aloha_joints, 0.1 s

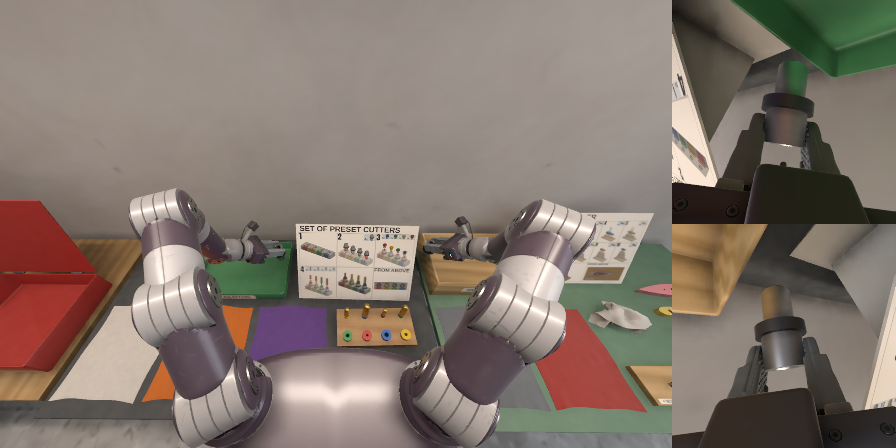R joints 39 40 23 90 78 48 36, 518 -352 174, 59 45 -67, -61 79 -1, 35. L joints 25 42 20 100 89 49 22, 516 215 154, 49 -60 -63, 78 63 0, 35. Torso joints 783. Base. Head 0 48. Camera 29 -1 838, 66 0 -75, 0 -100 0
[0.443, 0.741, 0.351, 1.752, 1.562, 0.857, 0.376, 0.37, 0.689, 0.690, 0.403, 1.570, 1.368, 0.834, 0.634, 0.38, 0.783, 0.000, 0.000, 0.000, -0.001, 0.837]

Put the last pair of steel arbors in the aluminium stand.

[0.442, 0.745, 0.349, 1.747, 1.560, 0.857, 0.381, 0.00, 0.687, 0.694, 0.401, 1.566, 1.366, 0.835, 0.638, 0.27, 0.784, -0.052, 0.001, 0.000, -0.001, 0.837]
